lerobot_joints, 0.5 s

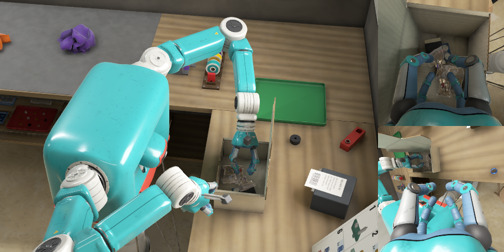R joints 115 96 -84 129 -44 62 9, 337 -205 314, 13 57 -81, -67 -55 -49, 30, tips 0 -22 123, 22 0 123, 0 21 123, -22 0 123. L joints 67 70 -75 127 -93 41 -52, 383 134 68, 12 -60 -79, -55 -70 45, 42, tips 0 27 123, 28 0 123, 0 -28 123, -27 0 123. Torso joints 420. Base. Camera 570 -1098 1454, -21 69 -69, 96 27 -1
{"right_j1.pos": 114.6, "right_j2.pos": 96.2, "right_j3.pos": -83.8, "right_j4.pos": 128.6, "right_j5.pos": -44.4, "right_j6.pos": 61.9, "right_j7.pos": 8.7, "right_grip.pos": 23, "right_thumb_x.pos": 0.0, "right_thumb_y.pos": -21.8, "right_thumb_z.pos": 123.2, "right_index_x.pos": 21.6, "right_index_y.pos": 0.0, "right_index_z.pos": 123.2, "right_middle_x.pos": 0.0, "right_middle_y.pos": 21.2, "right_middle_z.pos": 123.2, "right_ring_x.pos": -21.6, "right_ring_y.pos": 0.0, "right_ring_z.pos": 123.2, "left_j1.pos": 67.4, "left_j2.pos": 69.9, "left_j3.pos": -75.1, "left_j4.pos": 127.4, "left_j5.pos": -93.4, "left_j6.pos": 41.0, "left_j7.pos": -52.0, "left_grip.pos": 33, "left_thumb_x.pos": 0.0, "left_thumb_y.pos": 27.3, "left_thumb_z.pos": 122.8, "left_index_x.pos": 27.8, "left_index_y.pos": 0.0, "left_index_z.pos": 123.1, "left_middle_x.pos": 0.0, "left_middle_y.pos": -27.8, "left_middle_z.pos": 123.2, "left_ring_x.pos": -27.5, "left_ring_y.pos": 0.0, "left_ring_z.pos": 122.8, "t1.pos": 419.8, "forward.pos": 0.0, "left.pos": 0.0, "turn_left.pos": 0.0}

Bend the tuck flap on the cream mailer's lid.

{"right_j1.pos": 114.6, "right_j2.pos": 96.2, "right_j3.pos": -83.7, "right_j4.pos": 128.6, "right_j5.pos": -44.4, "right_j6.pos": 61.9, "right_j7.pos": 8.7, "right_grip.pos": 23, "right_thumb_x.pos": 0.0, "right_thumb_y.pos": -21.6, "right_thumb_z.pos": 123.5, "right_index_x.pos": 22.2, "right_index_y.pos": 0.0, "right_index_z.pos": 123.2, "right_middle_x.pos": 0.0, "right_middle_y.pos": 21.2, "right_middle_z.pos": 123.2, "right_ring_x.pos": -22.2, "right_ring_y.pos": 0.0, "right_ring_z.pos": 123.2, "left_j1.pos": 72.2, "left_j2.pos": 84.8, "left_j3.pos": -71.2, "left_j4.pos": 135.7, "left_j5.pos": -76.8, "left_j6.pos": 43.8, "left_j7.pos": -39.6, "left_grip.pos": 33, "left_thumb_x.pos": 0.0, "left_thumb_y.pos": 27.6, "left_thumb_z.pos": 122.8, "left_index_x.pos": 28.4, "left_index_y.pos": 0.0, "left_index_z.pos": 123.4, "left_middle_x.pos": 0.0, "left_middle_y.pos": -27.8, "left_middle_z.pos": 123.6, "left_ring_x.pos": -27.6, "left_ring_y.pos": 0.0, "left_ring_z.pos": 122.8, "t1.pos": 419.5, "forward.pos": 0.1, "left.pos": 0.0, "turn_left.pos": 0.0}
